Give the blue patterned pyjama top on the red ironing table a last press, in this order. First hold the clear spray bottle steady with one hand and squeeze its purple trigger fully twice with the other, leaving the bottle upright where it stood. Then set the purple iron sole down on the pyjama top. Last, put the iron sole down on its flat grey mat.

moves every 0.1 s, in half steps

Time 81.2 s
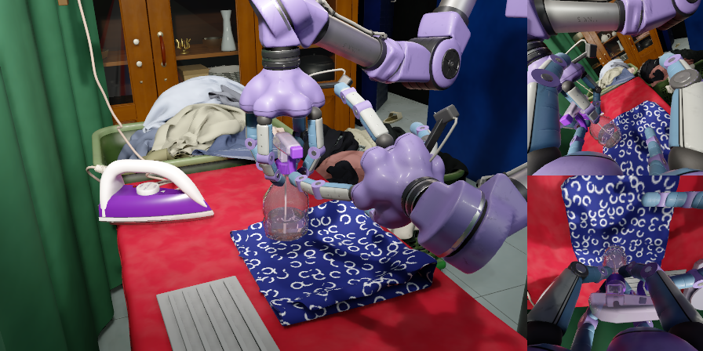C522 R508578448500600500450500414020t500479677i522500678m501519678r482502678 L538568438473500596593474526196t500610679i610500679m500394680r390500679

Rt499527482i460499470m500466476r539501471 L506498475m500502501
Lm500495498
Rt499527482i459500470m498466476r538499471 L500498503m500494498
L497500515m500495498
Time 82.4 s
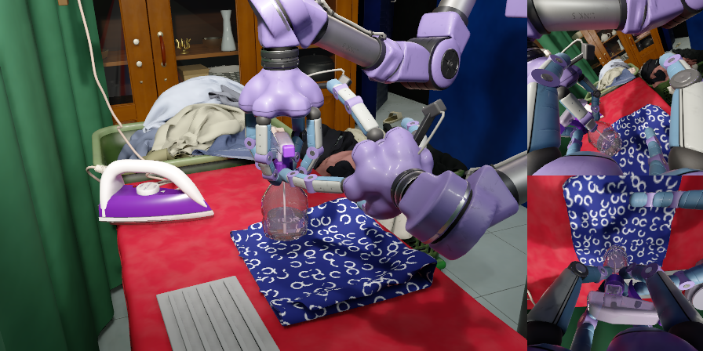C522 R508578449500600501449500414020t500479677i520503677m497519678r480499679 L536568446472501596593474527196t500610679i610500679m500383676r390500679

Lm500510504
Rt499527481i462496472m506467477r541504469 Lm499511505
Rt499527481 L504498498m499512505
Rt499528481 L509498477m499513505
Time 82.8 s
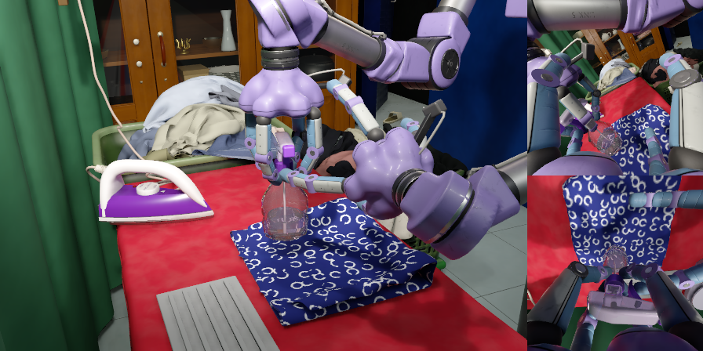C522 R508578449500600500449500414020t500479677i521502677m498519678r480500679 L536568445472501596593474528196t500610679i610500679m500385677r390500679

Rt499527481 L515498452m499513504
Rt498527481r541503468 L520498431m499512504
R498498506500504500500t498527481i461498470m502467477r540501469 L526500415
R494500525500510500500t498527482i460499470m500466476 L531498404m500498500
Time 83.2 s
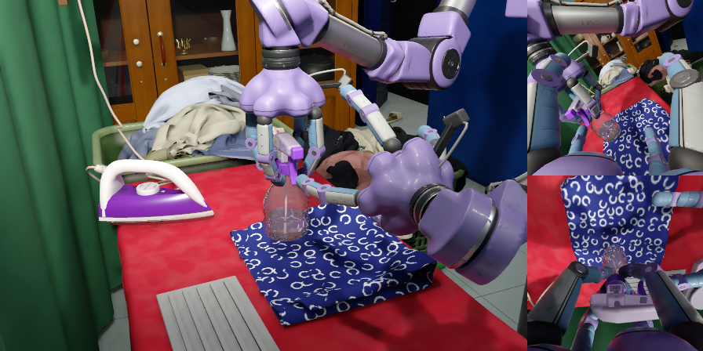C522 R508578448500600500449500414020t500480677i522501678m501519678r481502678 L540568431474500597593474525193t500610679i610500679m499398681r390500679

R489502546499516502500t498526482 L537498403m500493498
R485502563499520502500t498526482 L542498410
R481502578499526502500t498526482 L543500423
R479502591500530500500t498527482 L540500437
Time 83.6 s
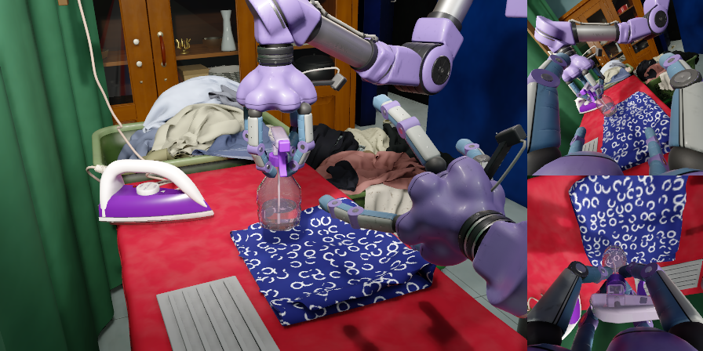C522 R505578461498600499437498423020t500480677i522501678m501519678r481502678 L549567412475500597593474525196t500610679i610500679m499392680r390500679

R478502600500534500500t498527482 L534500453m501499499
R477502601498536499500t498526482 L523500467
R477502601500534497500t498526482r539500469 L513500482
R477504601501534496500t498526482 L505500493m500499500
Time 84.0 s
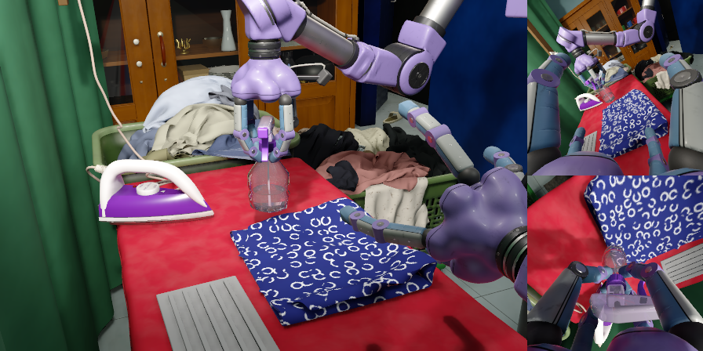C522 R500579482498600499419498441020t500480677i522501678m501519678r481502678 L554567405475500597593474524196t500610679i610500679m500391679r390500679

R478504600501534498500t498526482i460500470
R478502600501534498500t498527482m499466477
R477502601502534497500t498526482r539499469
R477502601501536496500t498526482 L500500500
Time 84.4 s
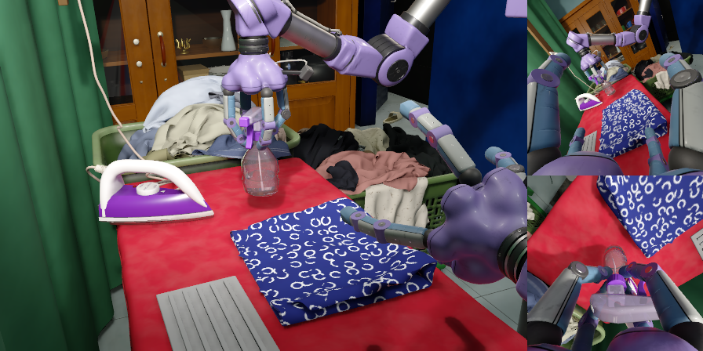C522 R495579503500600500407500463020t500480677i522501678m500520678r481502678 L554567405475500597593474524196t500610679i610500679m500390679r390500679

R477504601500536497500t498526482m500466476
R477502601501534498500t498526482
R477504601503534500500t498526482
R478506600501534498500t498526482
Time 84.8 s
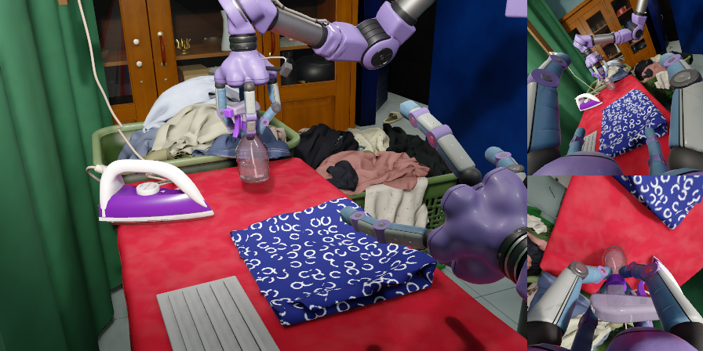C522 R491580524501600500401501489020t500480677i522501678m500520678r481501678 L554567405475500597593474524196t500610679i610500679m500390679r390500679

R475510600500534500500t498526482r540500469
R474514599502534501500t498526482
R478520590500530503500t498526482
R481526578500526503500t498526482
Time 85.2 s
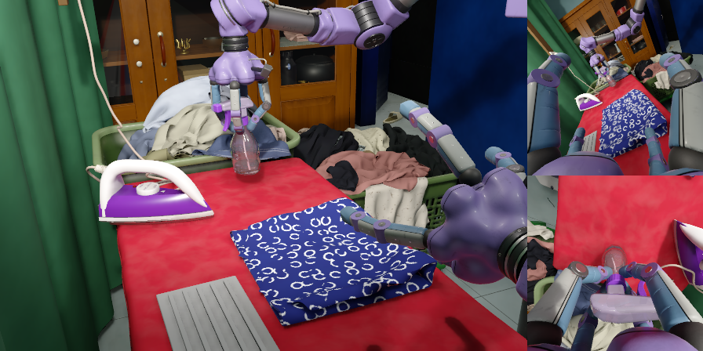C522 R485584545501600500401501513020t500480677i522501678m500520678r481502678 L554567405475500597593474524196t500610679i610500679m500390679r390500679

R485532558500520503500t498526482r540499469
R490536537499514502500t498526482
R495530521t498526482
R499520509502502501500t498526482
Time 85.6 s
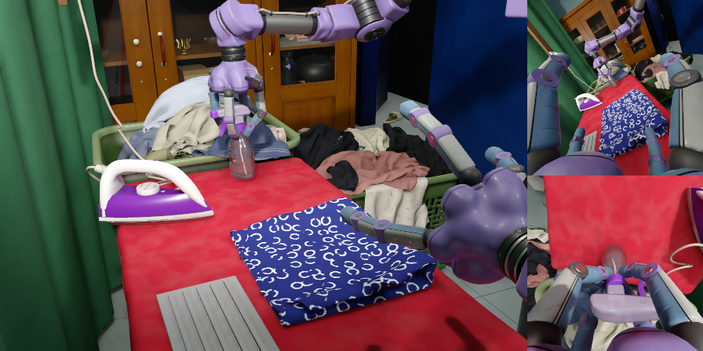C522 R483591554501600500403501524020t500480677i522501678m500520678r481501678 L554567405475500597594474524196t500610679i610500679m500390679r390500679

R502512501t499514492i478500487m500482489r522500486
Rt500501500i499500500m500499500r501500500
Rt500498500i502500500m500502500r498500500
Rt500496500i504499500m500504500r496500500
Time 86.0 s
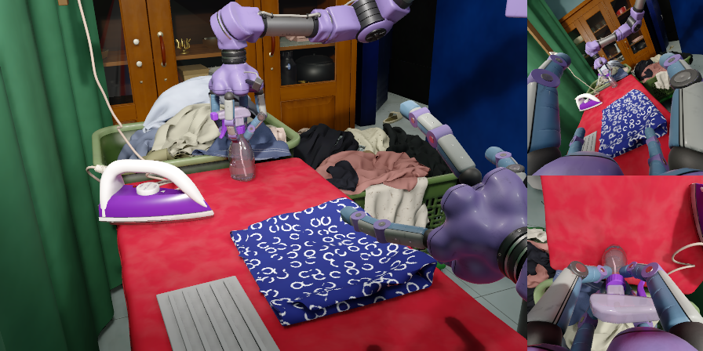C522 R483592554500600500403500524024t500478678i523502678m500521679r480501679 L554567405475500597594474524196t500610679i610500679m500390679r390500679

Rt500489500i510499500m500513500r486500500
R500502500t500474500i525499500m500527499r471499499
Rt500464499i530499500m500531500r467499500
Rt500478500i522499500m500523500r477499500
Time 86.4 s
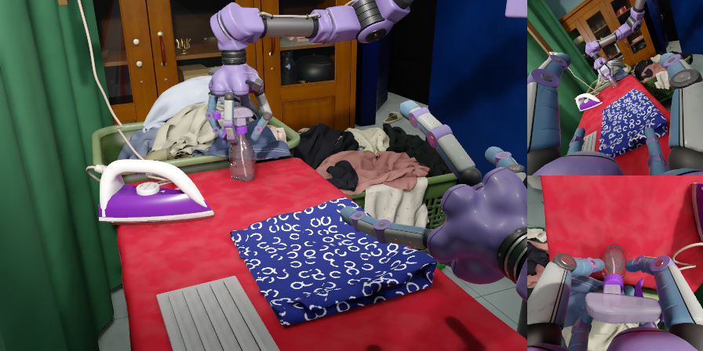C522 R483592554500600501403500524071t500453678i543500678m500543678r456501678 L554567405475500597594474524196t500610679i610500679m500390679r390500679

Rt500492501
Rm500504500
Rt500502501i501500501
hold
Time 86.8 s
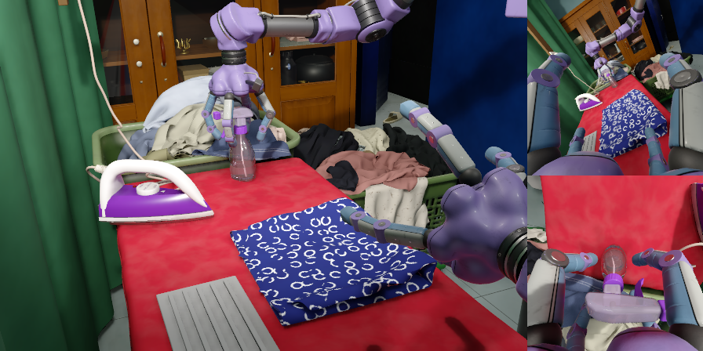C522 R483592554500600501403500524091t500445679i554500678m500555679r445500679 L554567405475500597594474524196t500610679i610500679m500390679r390500679

hold
hold
R500488500
R500472500
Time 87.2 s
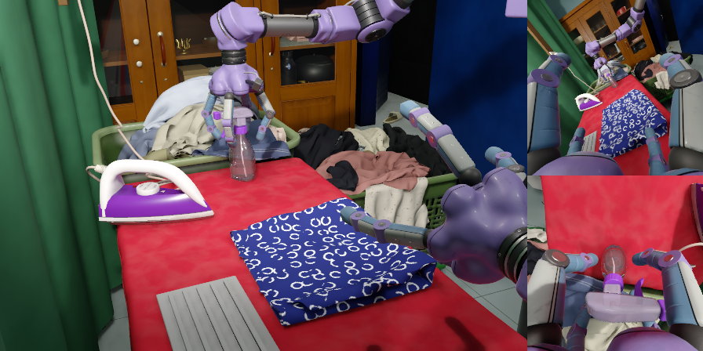C522 R483592554500600500403500524090t500445679i555500679m500555679r445500679 L554567405475500597594474524196t500610679i610500679m500390679r390500679

R500454500
R500438500
R499420502
R497410498498498499500
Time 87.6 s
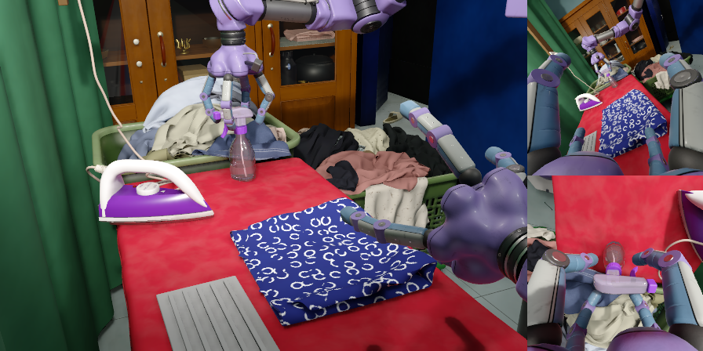C522 R483579554500600501403499524090t500445679i555500679m500555679r445500679 L554567405475500597594474524196t500610679i610500679m500390679r390500679

R484420488496490502500
R469442478495482507500
R457470464492476511500
R449492454492472514500
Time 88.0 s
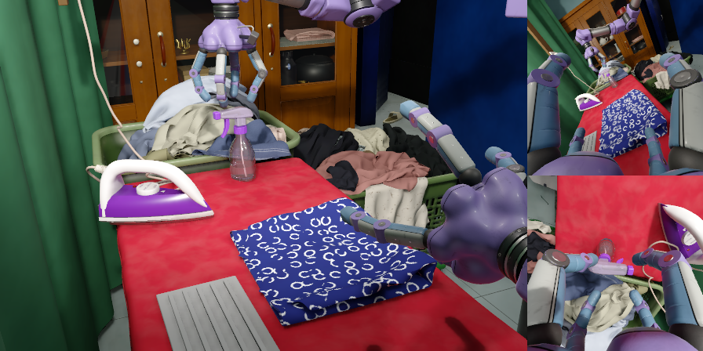C522 R477566550495600496401496513090t500445679i555500679m500555679r445500679 L554567405475500597594474524196t500610679i610500679m500390679r390500679

R447506447491470516500
R446512442492470519500
R444518441490472520500
R441524438492472521500
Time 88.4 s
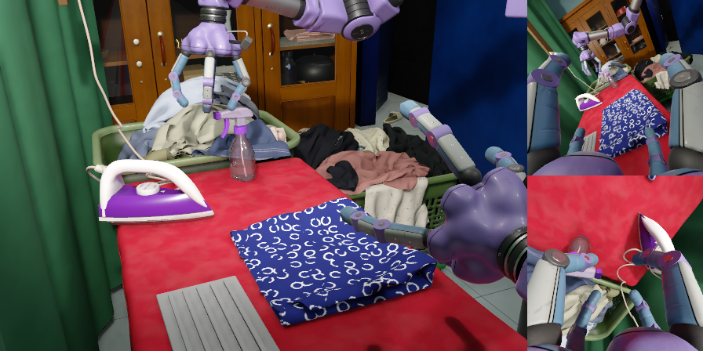C522 R465568538486598488402484492090t500445679i555500679m500555679r445500679 L554567405475500597594474524196t500610679i610500679m500390679r390500679

R435528439492472521500
R430530440494472523500
R423532443495472521500
R420532443494472518500
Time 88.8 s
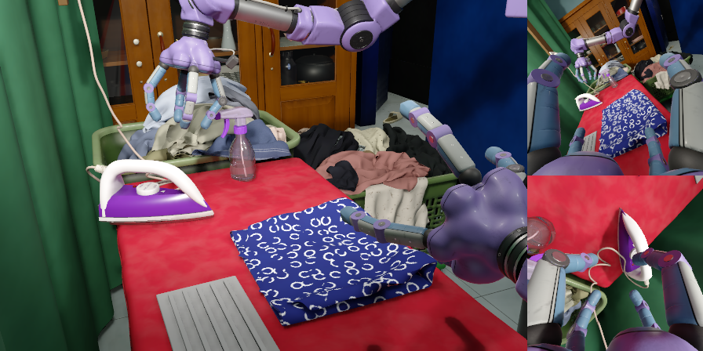C522 R450574525476595478408471473090t500445679i555500679m500555679r445500679 L554567405475500597594474524196t500610679i610500679m500390679r390500679

R425528444497472515500
R436524442499474512500
R452520444500476507500
R469518451500480503500
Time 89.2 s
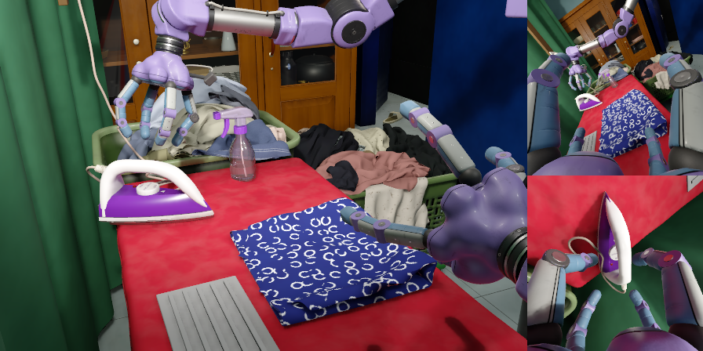C522 R438578514475593472416465458090t500445679i555500679m500555679r445500679 L554567405475500597594474524196t500610679i610500679m500390679r390500679

R483516466500488503500
R491514479500494503500
R497510490
hold
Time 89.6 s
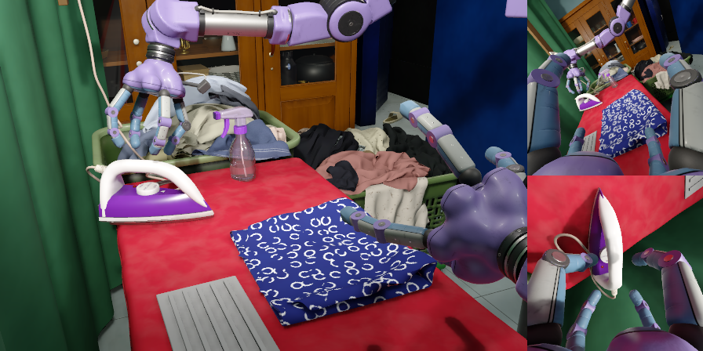C522 R435581507477593470421464451090t500445679i555500679m500555679r445500679 L554567405475500597594474524196t500610679i610500679m500390679r390500679

R500500500
hold
R498502499t500505500i494500500m500496500r504500500
R496516495
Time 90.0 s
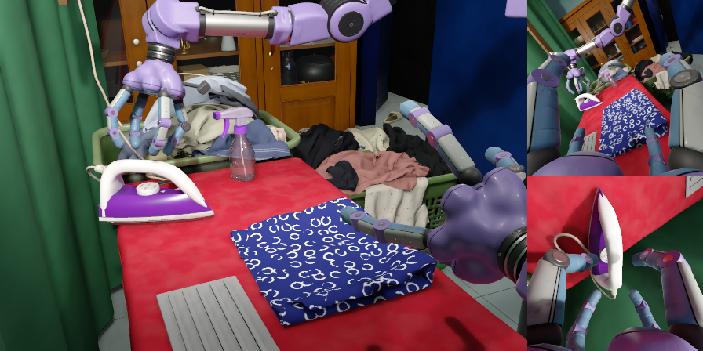C522 R434582507477592470421464451086t500448679i552500679m500553679r446500678 L554567405475500597594474524196t500610679i610500679m500390679r390500679

R493530490t500505500i494500499m500496500r504500500
R489542485t500505500i495500499m500496500r504500500
R489544485t500505500i494500500m500496500r504500500
R490536486t500505500m500496500r504500500
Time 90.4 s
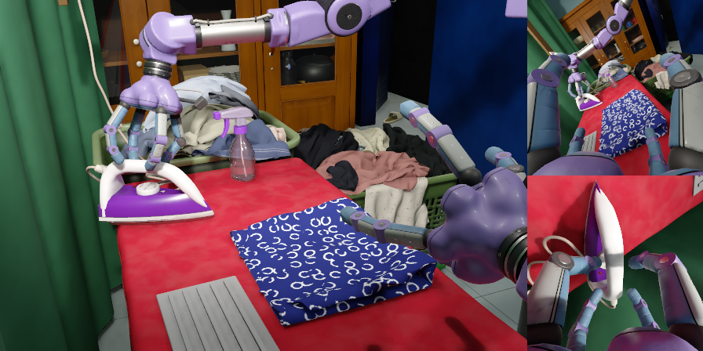C522 R432590504477592470421464451075t500454679i545500679m500549678r451500678 L554567405475500597594474524196t500610679i610500679m500390679r390500679

R493524493t500504500i496500500m500496500r504500500
R496512495i498500500m500496500r504500500
Rt500501500m500496500r504500500
Rt500503499i496500499m500497499r503500499
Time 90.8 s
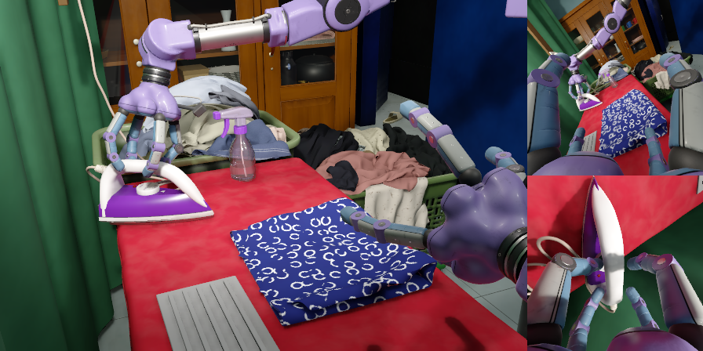C522 R432592503477592470421464451067t500457679i543500679m500544678r456500678 L554567405475500597594474524196t500610679i610500679m500390679r390500679

Rt500508497i488500496m500491497r509500497
Rt500510500i490500500m500491500r509500500
Rt500509501i491500501m500491501r509500501
Rt500497502i500500502m500492502r507500502
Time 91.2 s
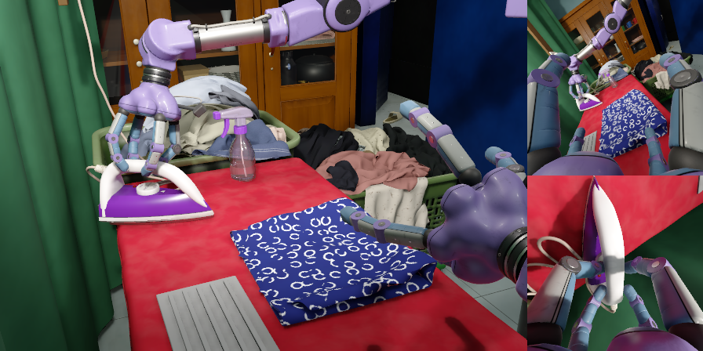C522 R432592503477592470421464451049t500467679i533500679m500535678r464500678 L554567405475500597594474524196t500610679i610500679m500390679r390500679

R500500500t500493501i497500501m500497501r497500501
Rt500504499i496500499m500498499r503500499
Rt500518494i480500491m500482491r519501491
Rt500529487i467500480m500468481r535501481
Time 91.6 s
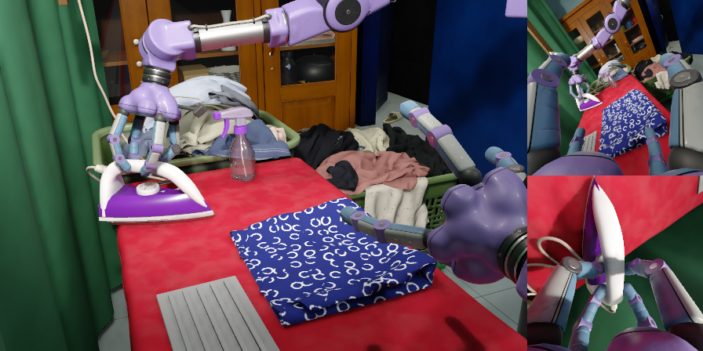C522 R432593503477593470421464451040t500470678i528502678m503530677r469498677 L554567405475500597594474524196t500610679i610500679m500390679r390500679

Rt500528484i461499474m499462476r539501476
Rt500522487i466496478m494469481r531505482
Rt500513493i479492487m491481489r520512488
Rt500483511i522501513m500519512r481504512
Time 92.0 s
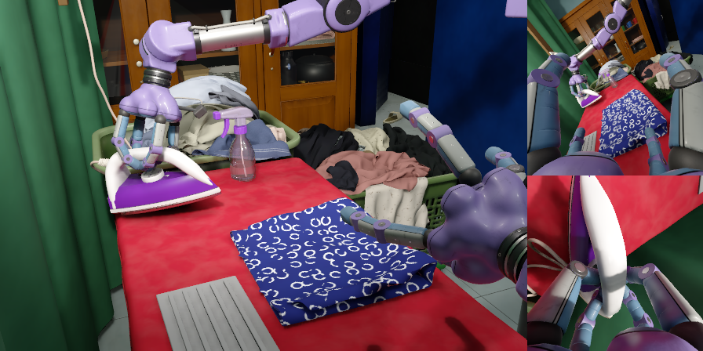C522 R432593503477592470421464451006t500486670i508499667m499511668r488498668 L554567405475500597594474524196t500610679i610500679m500390679r390500679

Rt500481511r477504514
Rt500481509m501518510r474503513
Rt500489504i511500504m500510504r486505505
Ri504499501m500503501
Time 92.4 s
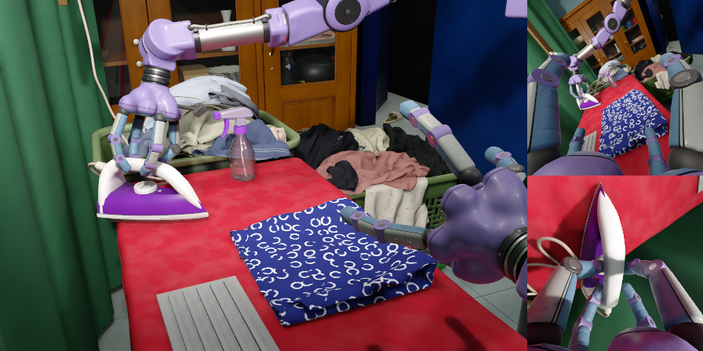C522 R432593503477592470421464451048t500464681i531501680m500531680r459499683 L554567405475500597594474524196t500610679i610500679m500390679r390500679

R500500500500500500500t500499500i501499500m500500499r500505500
Rt500502499m500498499r504504498
Rt500503498i499500499r506504497
Rt500504499r508504497
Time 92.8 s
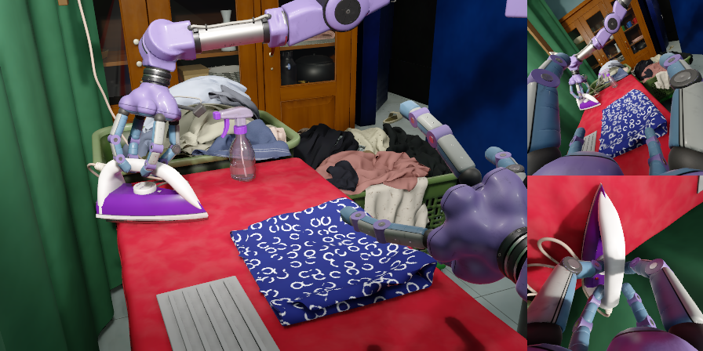C522 R432593503477592469421464451046t500465680i531500679m500530679r460500682 L554567405475500597594474524196t500610679i610500679m500390679r390500679

Rt500504499r509504497
Rt500501499i502500500m500503500r507503496
Rt500487498i516500499m500515500r494502495
Rt500484498i518499499m500516500r491502495
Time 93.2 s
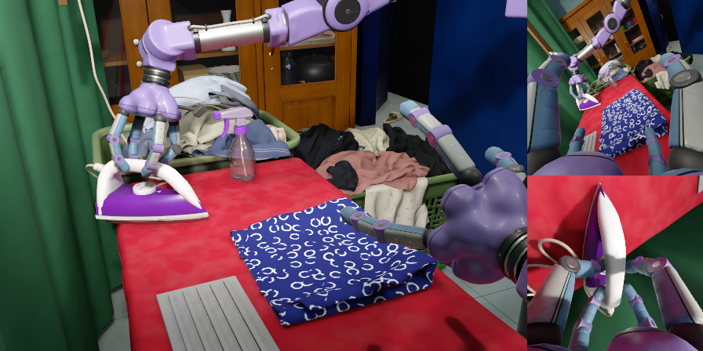C522 R432593503477592469421464451058t500460679i538500679m500537679r459501679 L554567405475500597594474524196t500610679i610500679m500390679r390500679

Rt500488499i514499499m500512500r491502496
Rt500497500i505500500r494501498
Rt500501501i499500501r496500500
Rr500498502
Rt500501500
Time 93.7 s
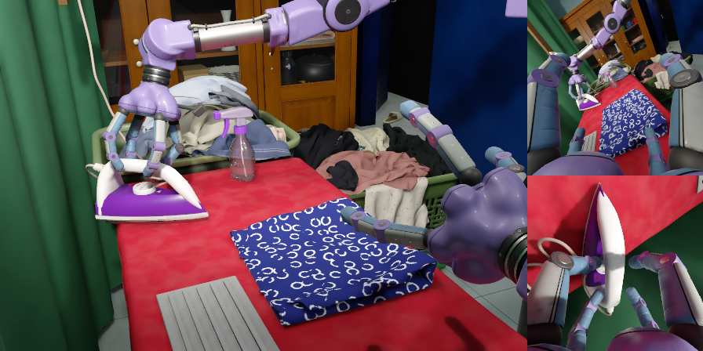C522 R432592503477592469421464451073t500453679i547500679m500546679r452502677 L554567405475500597594474524196t500610679i610500679m500390679r390500679

Rt500503500i498500500m500498500r498498502
R496500502500508500500t500504500i497500500m500497500r503499501
R491498506500520500500t500505500i495500500m500495500r506500501
R491498506500518500500t500512500i488500500m500488500r511500500
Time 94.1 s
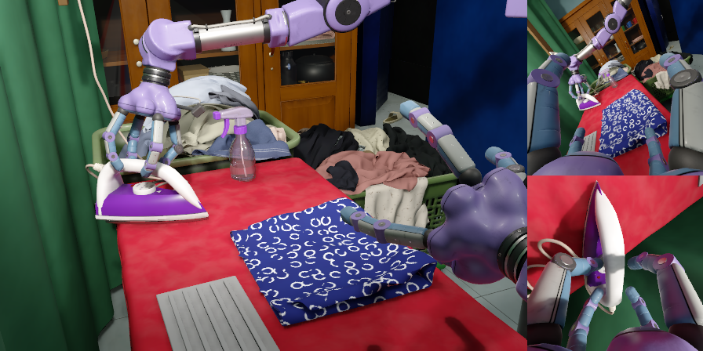C522 R431592504475592471418464456066t500457679i544500679m500543679r454500679 L554567405475500597594474524196t500610679i610500679m500390679r390500679

Rt500512500i488500500m500488500r512500500
R499498502500502500500t500505500i489500500m500490500r513500500
Rm500499500r505500500
R500500500m499501499r506500499
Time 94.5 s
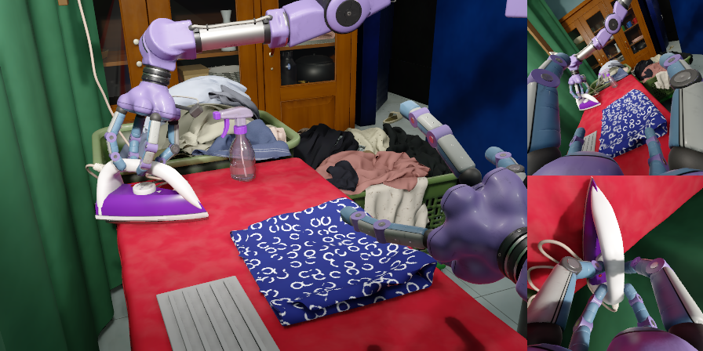C522 R430592504474592472416464459049t500466679i532500679m501534680r466500679 L554567405475500597594474524196t500610679i610500679m500390679r390500679

Rt500510496i489500495m499487494r510500495
Rt500520491i476499487m499472486r524500488
Rt500528486i464499478m499461478r534501480
Rt500524488i467498480m496466481r529503483
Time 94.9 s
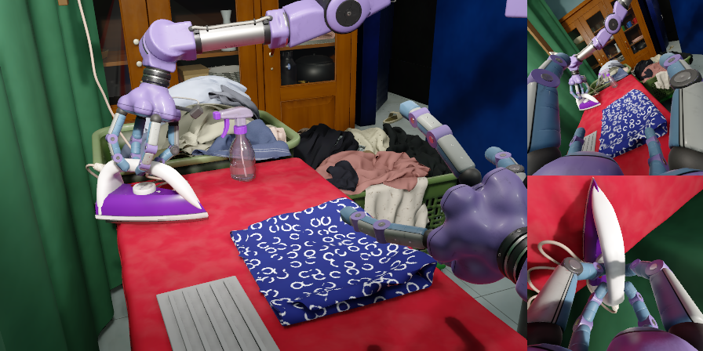C522 R430593504474592472416464459035t500472677i527504677m506527676r474495676 L554567405475500597594474524196t500610679i610500679m500390679r390500679

Rt500519490i472494483m491474486r523507487
Rt500511494i482490489m487483492r516513492
Rt500498502i499500501m497496499r505506499
Rt500482509i521501511m499520510r482504510
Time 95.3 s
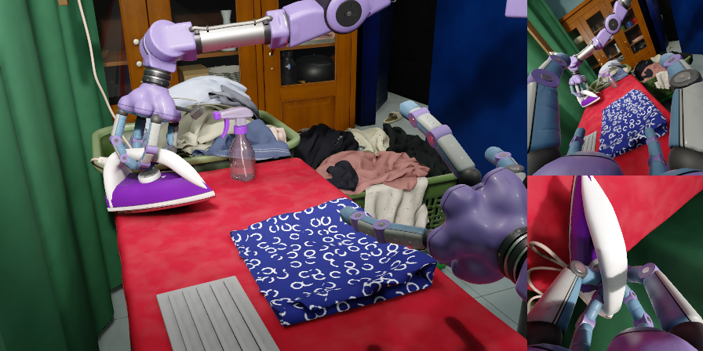C522 R430593504474592472416464460007t500486670i509498668m500512670r486497670 L554567405475500597594474524196t500610679i610500679m500390679r390500679

Rt500481509m500524510r478503511
Rt500482508i521501509m500524510r478504510
Rt500490504i511500504m500515505r490506503
Ri505500502m500499500r496505501
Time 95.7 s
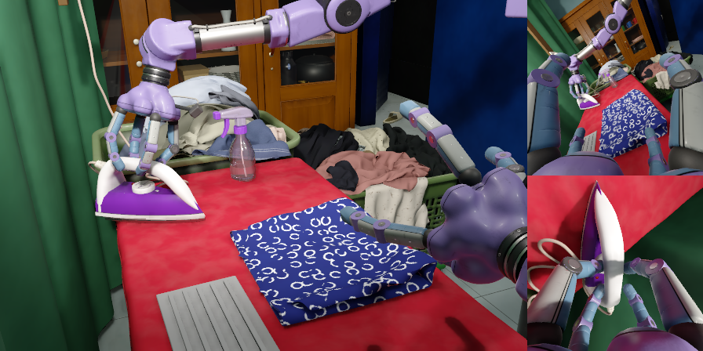C522 R430592504474592472416464460052t500464681i531500679m500536681r462498682 L554567405475500597594474524196t500610679i610500679m500390679r390500679

Rt500500499i499500499m500493497r501505499
Rt500503499i496500498m500492497r504504498
Rt500493498i507500498m500506498r495504497
Rt500490498i509500499m500510499r493504496
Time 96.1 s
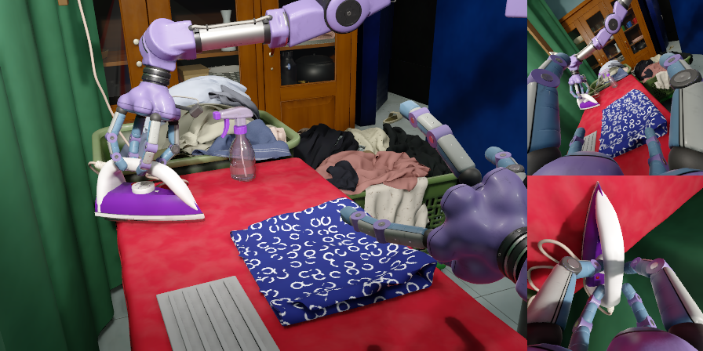C522 R430592504474592472416464460051t500462681i533500679m500533679r460500682 L554567405475500597594474524196t500610679i610500679m500390679r390500679

Rt500492498m500509500
Rt500500499r496503497
R500500503500502500500t500504499r499502498
R502498504500508500500t500504500r501501499
